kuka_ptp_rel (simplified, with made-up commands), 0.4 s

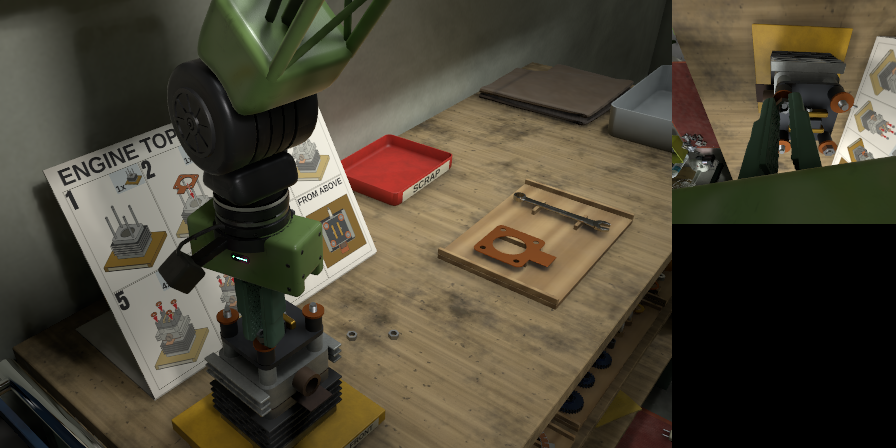R joints -16 10 132 0 38 -110, 529 138 174, 0 0 -100, 80 60 0, 12. Torso joints 559. Base. Camera 65 285 614, 76 -37 -54, -44 -90 -1

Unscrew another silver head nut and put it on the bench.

PTP_REL {A1 -0.02, A2 0.06, A3 0.03, A4 -0.05, A5 -0.10, A6 -30.48}
GRIP(0.1)
